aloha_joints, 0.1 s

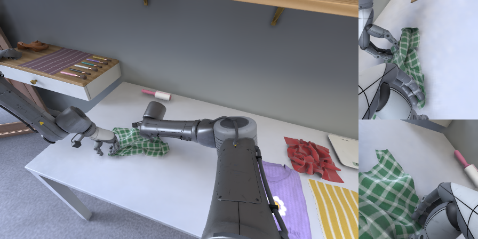R joints 76 20 -95 82 55 -48 55, 679 92 21, -16 -13 -98, 77 61 -20, 26, tips 15 29 134, 25 71 136, 7 72 135, -11 72 131. L joints 81 66 -129 120 14 -23 75, 524 239 20, -14 15 -98, -66 72 20, 26, tips 15 -29 134, 25 -72 135, 6 -72 135, -12 -73 131. Torso joints 711. Base. Camera 198 -170 673, 71 17 -69, 31 -95 8
[1.407, 1.147, -2.260, 2.089, 0.244, -0.397, 1.303, 0.25, 0.015, -0.029, 0.134, 0.025, -0.072, 0.135, 0.006, -0.072, 0.135, -0.012, -0.073, 0.131, 1.318, 0.344, -1.660, 1.425, 0.952, -0.842, 0.964, 0.25, 0.015, 0.029, 0.134, 0.025, 0.071, 0.136, 0.007, 0.072, 0.135, -0.011, 0.072, 0.131, 0.711, 0.000, 0.000, 0.000]

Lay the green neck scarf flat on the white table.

[1.408, 1.146, -2.265, 2.087, 0.248, -0.395, 1.300, 0.25, 0.015, -0.029, 0.135, 0.025, -0.072, 0.136, 0.006, -0.072, 0.136, -0.012, -0.073, 0.131, 1.318, 0.341, -1.663, 1.423, 0.955, -0.844, 0.960, 0.27, 0.015, 0.030, 0.134, 0.026, 0.075, 0.137, 0.007, 0.072, 0.135, -0.011, 0.072, 0.131, 0.711, 0.000, 0.000, 0.000]
